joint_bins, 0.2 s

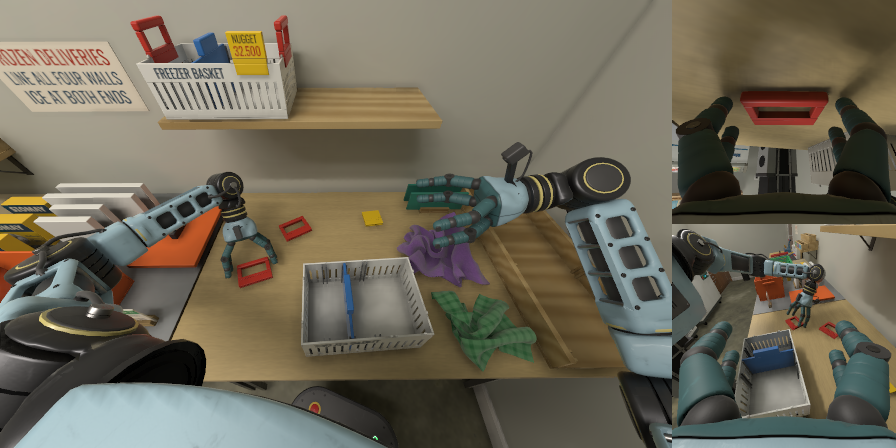R joints 49 30 -31 92 121 -86 40, 448 -32 294, -31 91 -27, 95 28 -14, 108, tips 19 -62 131, 19 62 131, -19 62 131, -19 -62 132. L joints 24 66 -32 90 -86 104 -35, 359 366 28, -40 -35 -85, 65 -76 0, 107, tips 19 62 131, 19 -62 131, -19 -62 131, -19 62 131. Torso joints 692. Base. Head 20 48. Camera 128 29 570, 62 23 -75, 35 -94 0

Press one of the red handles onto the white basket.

128 128 128 128 128 128 128 247 128 128 128 128 128 128 128 128 128 128 128 128 128 128 128 127 128 128 129 246 128 128 128 128 128 128 128 128 128 128 128 128 128 128 128 128 128 128
